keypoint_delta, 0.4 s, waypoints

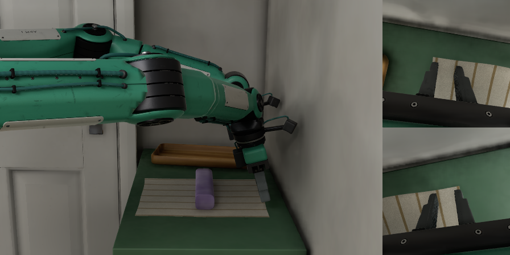R 168 424 1108, 26 96 0, -1 0 -100, 26. L 166 416 1308, 26 97 0, -1 1 -100, 26. Base. Camera 1332, 0 24 97, 100 -1 0

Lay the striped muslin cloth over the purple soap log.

R500533505 L501535496500500500500500500 B500500500
